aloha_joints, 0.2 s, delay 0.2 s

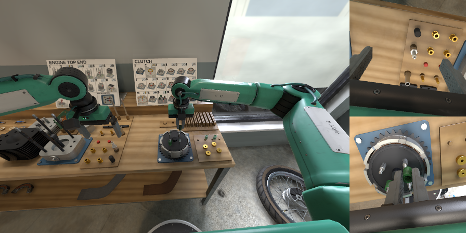R joints 94 27 -90 103 -86 91 77, 548 -61 130, 0 -1 -100, -3 -100 1, 15. L joints 112 58 -98 125 105 -92 65, 453 250 201, 1 0 -100, 2 100 0, 110. Torso joints 555. Base. Camera 140 -5 546, 76 -5 -65, -7 -100 0
[1.961, 1.019, -1.710, 2.187, 1.838, -1.607, 1.143, 1.00, 1.647, 0.472, -1.578, 1.797, -1.501, 1.588, 1.350, 0.13, 0.555, 0.000, 0.000, 0.000]

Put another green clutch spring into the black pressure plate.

[1.961, 1.018, -1.710, 2.188, 1.837, -1.606, 1.144, 1.00, 1.647, 0.346, -1.595, 1.725, -1.505, 1.563, 1.404, 0.07, 0.555, 0.000, 0.000, 0.000]
